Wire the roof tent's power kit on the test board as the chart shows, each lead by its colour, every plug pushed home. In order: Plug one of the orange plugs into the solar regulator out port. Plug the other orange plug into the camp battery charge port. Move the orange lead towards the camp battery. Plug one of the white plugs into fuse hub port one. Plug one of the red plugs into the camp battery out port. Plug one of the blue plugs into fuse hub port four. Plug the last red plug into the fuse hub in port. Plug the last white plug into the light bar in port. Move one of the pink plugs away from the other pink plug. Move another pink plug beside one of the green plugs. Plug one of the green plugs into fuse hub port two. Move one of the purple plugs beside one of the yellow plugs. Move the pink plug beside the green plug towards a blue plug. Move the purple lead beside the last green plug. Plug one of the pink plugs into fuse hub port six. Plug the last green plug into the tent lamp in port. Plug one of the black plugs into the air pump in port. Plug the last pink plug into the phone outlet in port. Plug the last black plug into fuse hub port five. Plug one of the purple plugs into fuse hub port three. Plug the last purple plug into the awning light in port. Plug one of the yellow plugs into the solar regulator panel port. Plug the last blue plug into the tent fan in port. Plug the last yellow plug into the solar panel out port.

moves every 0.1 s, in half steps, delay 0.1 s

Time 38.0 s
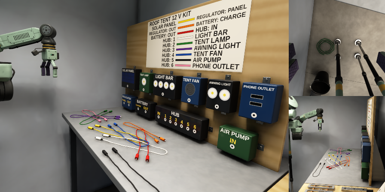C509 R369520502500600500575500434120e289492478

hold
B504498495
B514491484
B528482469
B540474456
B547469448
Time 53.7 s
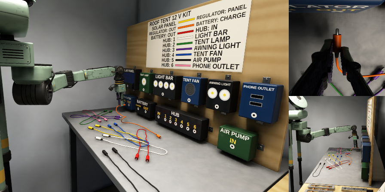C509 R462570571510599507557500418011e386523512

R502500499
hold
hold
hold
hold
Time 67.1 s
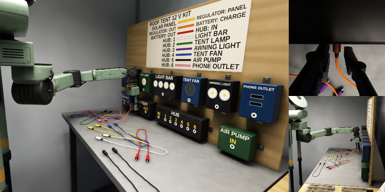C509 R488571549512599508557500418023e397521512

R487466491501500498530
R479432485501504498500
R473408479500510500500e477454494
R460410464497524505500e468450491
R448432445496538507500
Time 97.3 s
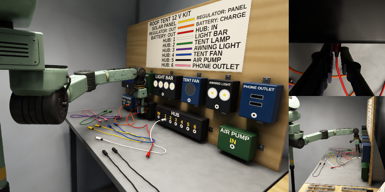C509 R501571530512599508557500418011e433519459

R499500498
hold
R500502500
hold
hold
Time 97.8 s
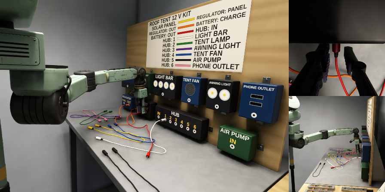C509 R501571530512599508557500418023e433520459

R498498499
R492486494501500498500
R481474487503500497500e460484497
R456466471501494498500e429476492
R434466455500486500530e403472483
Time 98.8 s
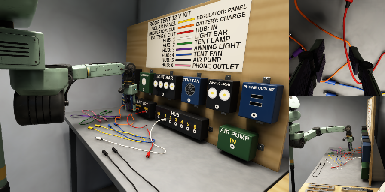C509 R483564517509599514580501440044e406513454

R460506456496438501500
R462510455496436501500
R461512453496436499500e463488480
R461512453498436499500e464480477
R461510453498438501500
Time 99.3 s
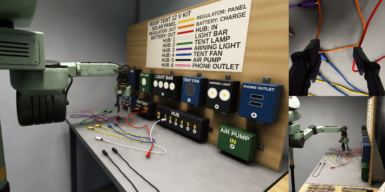C509 R472566504501599514600500498053e393508447

R462512451496440501500
R460514449496442499500
R460514451498450499500
R466510456498460501500e470490478
R476508468498476501500e478488482
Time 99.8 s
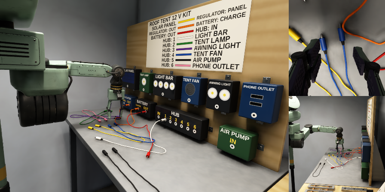C509 R462569492495599512590499543053e386507443

R483506478
R490504488
hold
hold
hold
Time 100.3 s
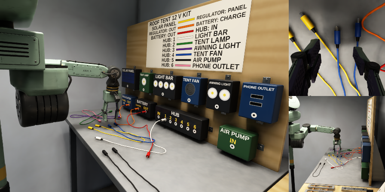C509 R459570487494599511585500552053e382506440

hold
R500510500497498497470
R502522499493498496500
R502536499488498493500
R502542499485498490500
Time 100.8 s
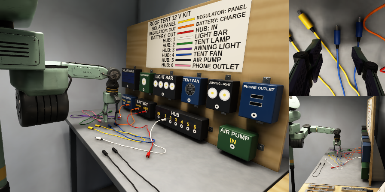C509 R459573487496600507585500553045e382508440

R502540499487498491500
R500534500
R501522502
R500514500
hold
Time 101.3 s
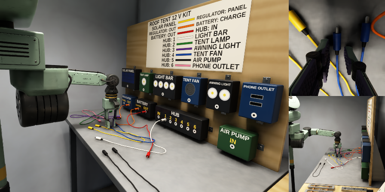C509 R459582487500600500584500554023e381516441

hold
R500502500
hold
R500502500500500500476
hold
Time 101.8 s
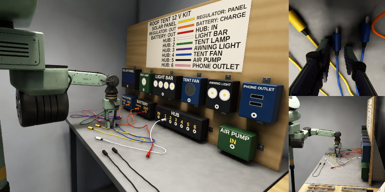C509 R459582487500600500584500554022e381516441

hold
hold
hold
hold
hold
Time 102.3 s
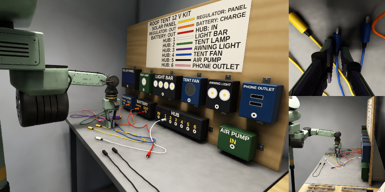C509 R459582487500600500584500554011e381516441

R501482502e501482498
R502458501500504500500
R505424496502516499500
R516402491502530501500
R539402476502542501500e525454505
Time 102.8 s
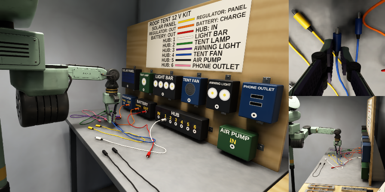C509 R460568487500600501590499544011e382509441

R564420462503550503500e540460515
R582448453503554503500e549472523
R593472447504556501500e557486529
R596490444504556499500e559496530
R596500444504558499500e561502530
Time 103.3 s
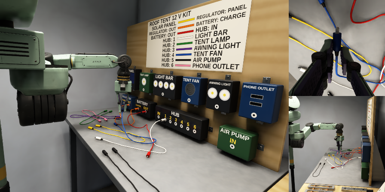C509 R481556475500600505600500498011e395503446

R595506447504558499500e565506531
R595510447504558499500e567510530
R595512447503556497500e571510527
R599514446503556497500e576512525
R602518449503556497500e582516524
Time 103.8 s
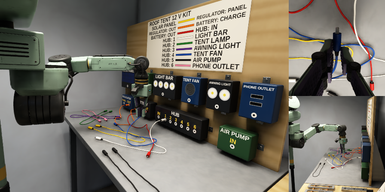C509 R503558462503600507588500453011e409504452

R606522456503554495500e592520521
R609530474503548495500e591526517
R611538494503544495500e598532513
R597542517501528498500e583530506
R578538531501514498500e570526502
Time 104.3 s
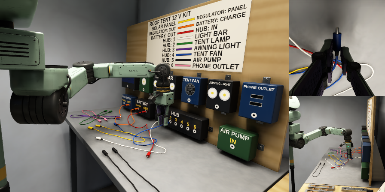C509 R533567456509599506559500419011e438511458

R549528531e542518500
R527516521
R512508513
hold
hold
